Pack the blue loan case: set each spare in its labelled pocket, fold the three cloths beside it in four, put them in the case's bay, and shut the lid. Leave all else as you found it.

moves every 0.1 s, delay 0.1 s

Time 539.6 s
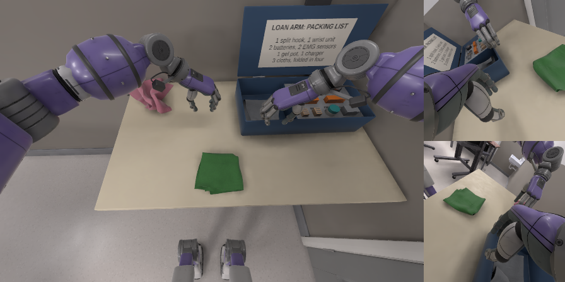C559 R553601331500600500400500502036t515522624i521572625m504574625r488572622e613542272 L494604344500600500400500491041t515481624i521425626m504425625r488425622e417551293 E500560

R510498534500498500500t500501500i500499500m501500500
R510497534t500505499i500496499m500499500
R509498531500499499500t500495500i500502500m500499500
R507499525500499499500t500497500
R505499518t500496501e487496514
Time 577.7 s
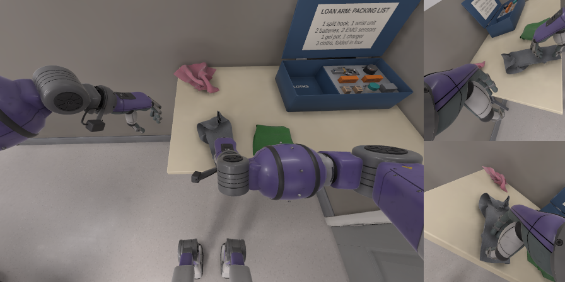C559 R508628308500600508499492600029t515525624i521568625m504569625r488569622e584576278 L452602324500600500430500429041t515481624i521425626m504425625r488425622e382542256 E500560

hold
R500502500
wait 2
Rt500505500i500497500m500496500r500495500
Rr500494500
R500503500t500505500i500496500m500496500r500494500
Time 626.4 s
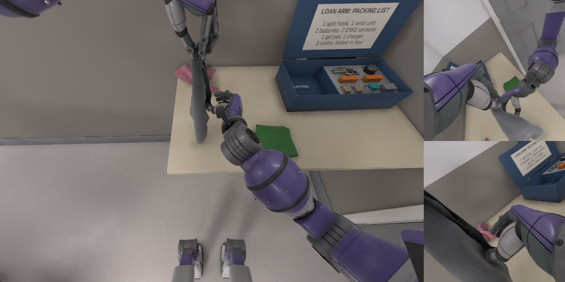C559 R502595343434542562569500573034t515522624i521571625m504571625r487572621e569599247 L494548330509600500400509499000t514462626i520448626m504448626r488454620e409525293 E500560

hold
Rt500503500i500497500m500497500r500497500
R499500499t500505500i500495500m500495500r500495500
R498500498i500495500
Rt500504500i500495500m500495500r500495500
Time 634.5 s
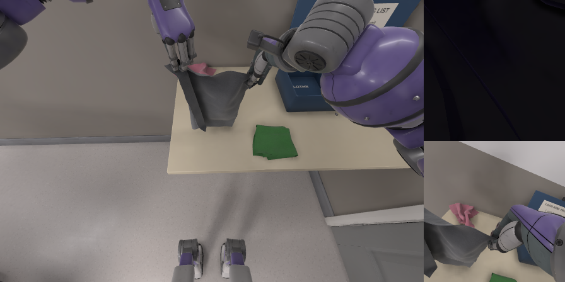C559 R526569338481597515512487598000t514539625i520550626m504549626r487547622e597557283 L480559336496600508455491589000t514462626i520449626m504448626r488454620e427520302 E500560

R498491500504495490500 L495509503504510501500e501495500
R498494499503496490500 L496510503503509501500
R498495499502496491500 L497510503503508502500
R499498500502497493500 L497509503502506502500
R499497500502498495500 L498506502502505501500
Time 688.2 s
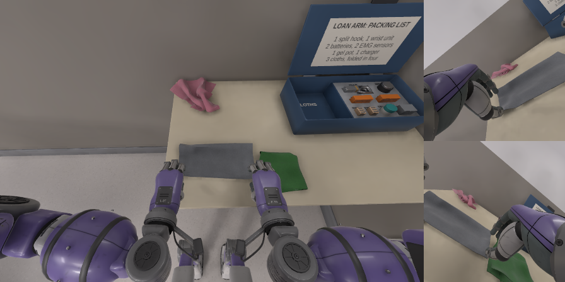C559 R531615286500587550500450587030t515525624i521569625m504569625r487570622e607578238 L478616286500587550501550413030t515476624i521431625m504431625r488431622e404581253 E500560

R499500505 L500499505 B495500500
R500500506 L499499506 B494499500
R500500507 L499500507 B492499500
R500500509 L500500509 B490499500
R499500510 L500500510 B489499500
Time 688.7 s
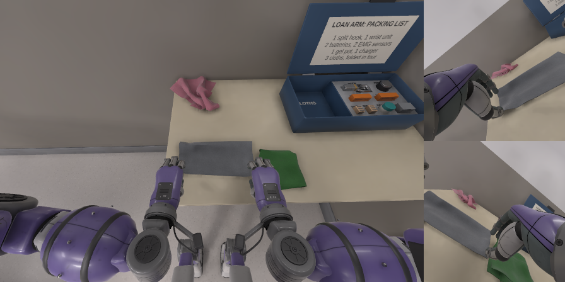C559 R531615289500587550500450587030t515525624i521569625m504569625r487570622e607578239 L478615290500587550501550413030t515476624i521431625m504431625r488431622e403579254 E500560

R498500512 L499500512 B487499500
R499500514 L499500514 B486499500
R499500514e498499511 L499500514 B486499500
R499499514 L499500514 B485499500
R499499515 L499500516 B484499500
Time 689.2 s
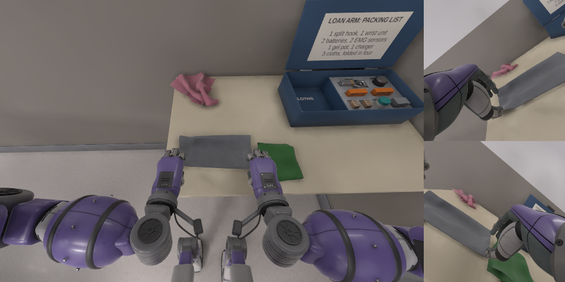C559 R530615297500587550500450587030t515525624i521569625m504569625r487570622e606577244 L477616297500587550501550413030t515476624i521431625m504431625r488431622e402577256 E500560

R499500515 L499499516e498493509 B484499500
R499500515 L499499515e499493509 B484499500
R499500517 L498500516e498494507 B483499500
R499500516 L498501515 B484499500
R499500514 L499500514 B484499500
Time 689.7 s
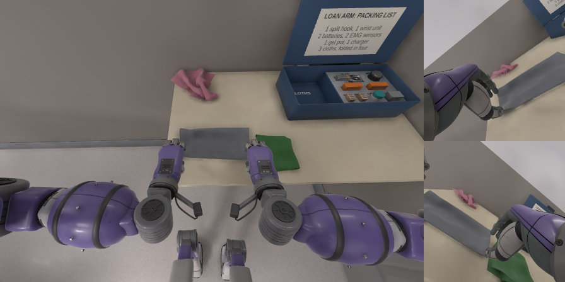C559 R530615305500587550500450587030t515525624i521569625m504569625r487570622e605577248 L477616305500587550501550413030t515476624i521431625m504431625r488431622e402574260 E500560

R499500514 L499500515 B485499500
R499500514 L499500514 B486499500
R499500512 L499499512 B488499500
R499500512 L499500511 B488499500
R499499510 L499500510 B490499500
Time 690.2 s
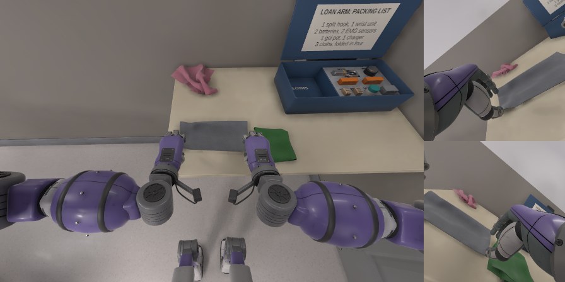C559 R529615312500587550500450587030t515525624i521569625m504569625r487570622e603577251 L476615312500587550501550413030t515476624i521431625m504431625r488431622e402573262 E500560

R499500507 L500500508 B491499500
R500500507 L500500507 B493499500
R500500506 L500500505 B495500500
L499500504e500496504 B497500500
hold
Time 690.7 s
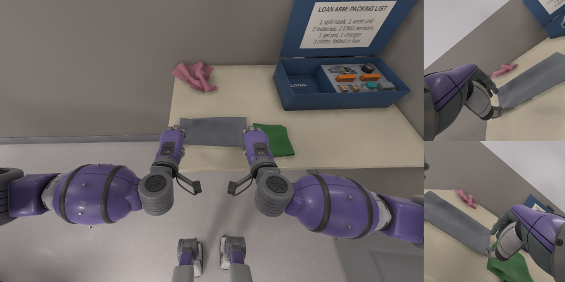C559 R529615316500587550500450587030t515525624i521569625m504569625r487570622e603577253 L476615316500587550501550413030t515476624i521431625m504431625r488431622e402572264 E500560

R500500501
hold
hold
hold
R500498503499497500500t500495500i500505500m500505500r500505500 L500498501499503500500t500505500i500495500m500495500r500494500
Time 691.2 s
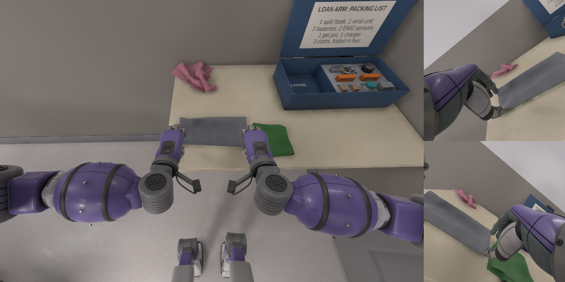C559 R529615316500587550500450587030t515525624i521569625m504569625r487570622e603577253 L476616316500587550501550413030t515476624i521431625m504431625r488431622e402572264 E500560

R500496506498494499500t500491500i500508500m500509500r500508500 L501497502498506501500t500508500i500492500m500491500r500491500
R499494508497491499500i500508500 L501495504497509501500
R499493510496489499500m500504500 L502494504496511501500t500505500
R498492512496487499500 L503492505496513501500
R498491514496486499500 L503493505496514501500
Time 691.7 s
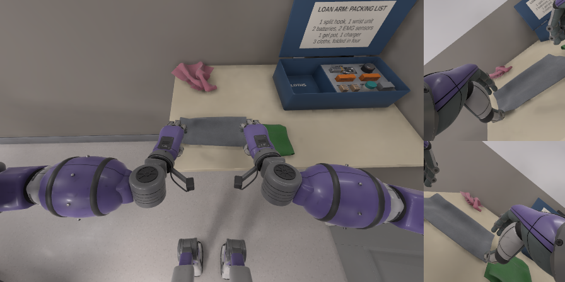C559 R528613320494589545486455588047t515516624i521578625m504578625r487578622e608570257 L477614318505589545487546412046t515484624i521423625m504422625r488422622e396564265 E500560

R497492514495486498500 L503493505495514502500
R497492514495486498500 L504493505495514502500
R496493513495486499500 L504494505495514501500e491478505
R496494513495486499500 L504495505495514501500
R496496514495485499500 L505496505495515501500
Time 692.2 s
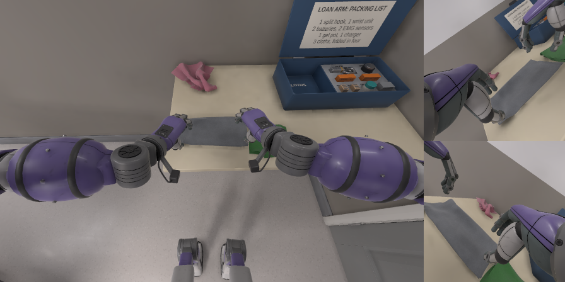C559 R526609327486593535462463585047t515516624i521578625m504578625r487578622e612560262 L479610320513593535463537415047t515484624i521423625m504422625r488422622e391554267 E500560

R495497513495485499500 L505498505495515502500
R495498513496486498500 L505498504496514502500
R495499513496486497500e497480520 L506498504496514503500
R494500513496486497500e495478522 L507500504497514504500
R493500513497485497500 L507500504498514504500
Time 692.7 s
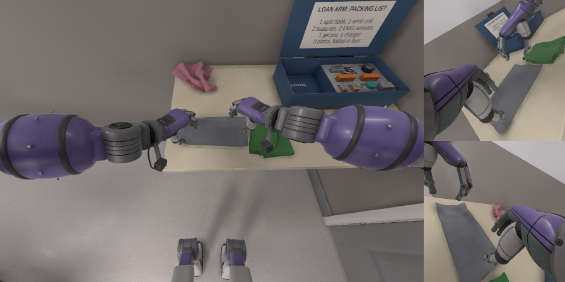C559 R523608333483596523439471574047t515516624i521578625m504578625r487578622e611550272 L482609322517596523440529425047t515484624i521423625m504422625r488422622e391546271 E500560

R492500513497485496500 L507500503498514504500
R492501513497486496500 L508500503498514504500
R491501512497486496500 L509500503498514505500
R491502512497486496500 L509500503498514505500
R492501513497486496500e477472527 L510500503498515504500e519471525
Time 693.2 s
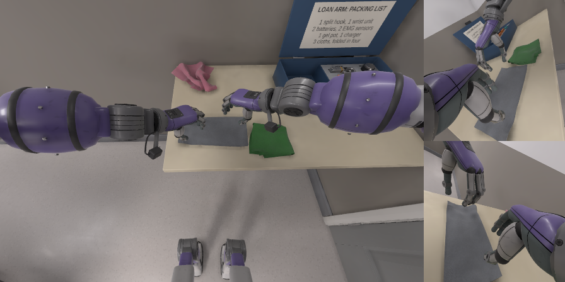C559 R518609340485598513420480556047t515516624i521578625m504578625r487578622e603536286 L486610323514598516420521443047t515484624i521423625m504422625r488422622e396536281 E500560

R492502513497486496500e478487521 L511501503498515504500
R490502512497486496500e481503515 L511501503498514505500
R488502509497485496500e482513512 L512501503498514505500
R487503507497485496500e481515511 L512502503498514505500
R487503507498486496500e480512511 L511502504498513505500
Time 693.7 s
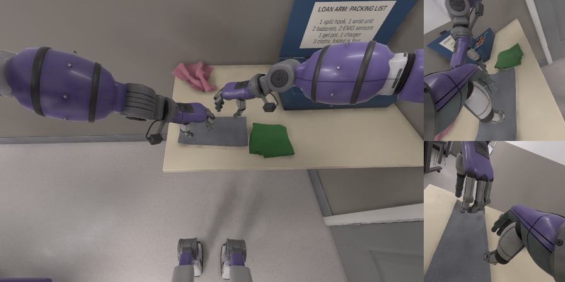C559 R513610346490599505407489534047t515516624i521578625m504578625r487578622e592536294 L492610325509599510407512466047t515484624i521423625m504422625r488422622e412518294 E500560

R489505505498488497500e481510510 L509504504499511504500
R492507503499491498500 L508506503500509503500
R491507503500492498500 L508506502500508502500e524493509
R490510503500492497500 L509509502500508503500
R488514503500490496500 L510515503500510504500e524507509
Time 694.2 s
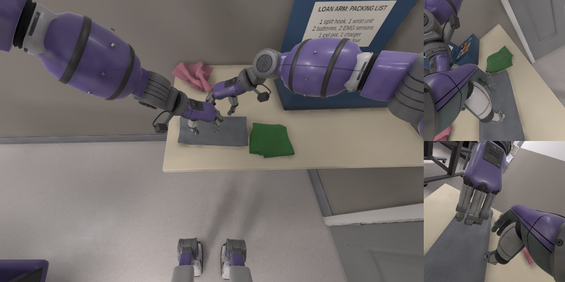C559 R508613348495600501401495515047t515516624i521578625m504578625r487578622e583541298 L496612326505600507402506484047t515484624i521423625m504422625r488422622e429509301 E500560

R487516503500489496500 L512517504500511504500
R489516502500491497500 L510516503500509503500e516514506
R492511502500494498500 L507511502500506502500e510512504
L504506501
R499503499
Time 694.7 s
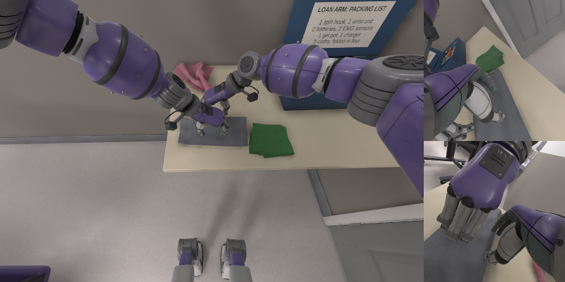C559 R503621349500600500400500500047t515516624i521578625m504578625r487578622e572546301 L501621328500600506400500499047t515484624i521423625m504422625r488422622e437515304 E500560

L500499500501500500500
R500500500
L500500500
hold
hold
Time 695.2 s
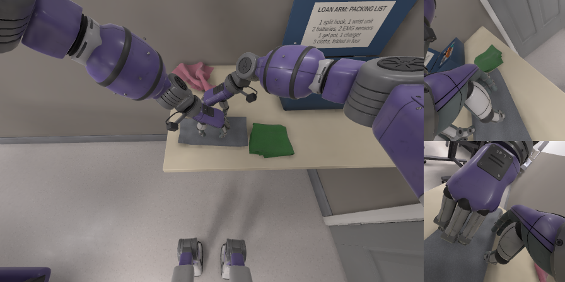C559 R503621349500600500400500500047t515516624i521578625m504578625r487578622e572546301 L501621328500600507400500499047t515484624i521423625m504422625r488422622e437515304 E500560

L501500501
hold
L500499501
hold
L500500500
hold
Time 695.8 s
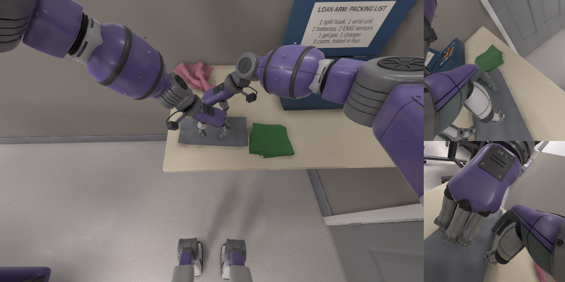C559 R503621349500600500400500500047t515516624i521578625m504578625r487578622e572546301 L501620328500600507400500499047t515484624i521423625m504422625r488422622e438515304 E500560

R500504500 L500504500
R500510500 L500509500
R500513500 L500513500
R500513500 L500514500
R500509500 L500510500
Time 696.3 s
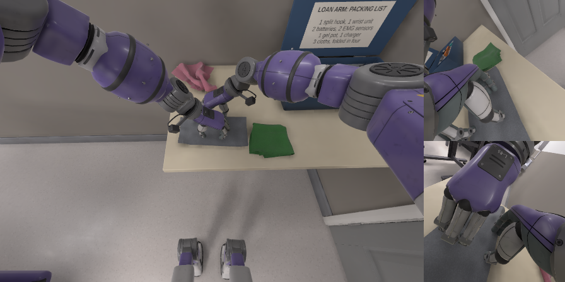C559 R503625349500600500400500500047t515516624i521578625m504577625r487578622e571549300 L502625328500600507400500499047t515484624i521423625m504422625r488422622e438519305 E500560

hold
hold
Rm500501500
hold
hold
R500501500 L499500500
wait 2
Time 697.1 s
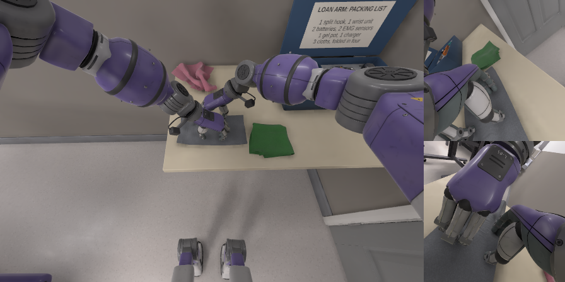C559 R503626349500600500400500500047t515516624i521578625m504578625r487578622e570550300 L501626328500600507400500499047t515484624i521423625m504422625r488422622e438520305 E500560

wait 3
R500502500 L500502500
R500503500 L500503500
R500504500 L500504500
R500504500 L500504501
R500505500 L500504501
